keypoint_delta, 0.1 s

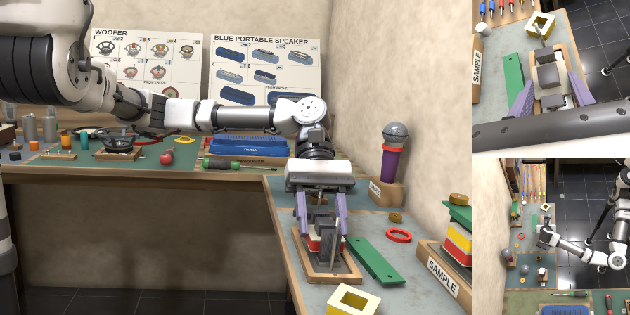R 157 285 563, 2 71 -71, -100 0 -2, 54. Base. Camera 329, 1 29 96, 100 -5 0

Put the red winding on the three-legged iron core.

R500501500512500500488500500 B500500500
